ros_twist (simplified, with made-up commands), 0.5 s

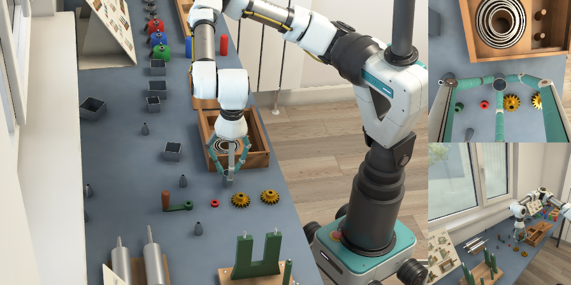R 527 -103 41, 0 0 -100, -50 86 0, 25, tips 0 -19 199, 16 9 199, -17 10 199. Base. Camera 1342 974 1287, -44 -62 -64, -83 56 3

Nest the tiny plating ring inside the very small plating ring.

twist: {linear: {x: -0.070, y: -0.113, z: 0.131}, angular: {x: 0.18, y: -0.10, z: 0.00}}
gripper: {position: 0.010}
thumb: {thumb_x: 0.000, thumb_y: 0.002, thumb_z: 0.000}
index: {index_x: -0.004, index_y: -0.003, index_z: -0.002}
middle: {middle_x: 0.004, middle_y: -0.003, middle_z: -0.002}
cmd_vel: {linear: {x: 0.000, y: 0.000}, angular: {z: 0.000}}
